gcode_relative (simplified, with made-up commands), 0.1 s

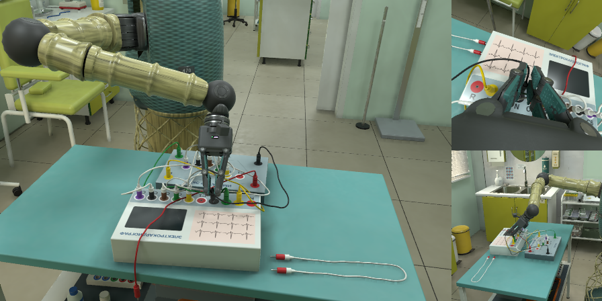R 833 -48 131, 65 -22 -73, -32 -95 -1, 12. Camera 1601 -225 664, -85 23 -48, 25 97 2

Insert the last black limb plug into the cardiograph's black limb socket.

G91 G1 X-3.5 Y1.2 Z0.2 A0.0 B0.0 C0.0 S0.0
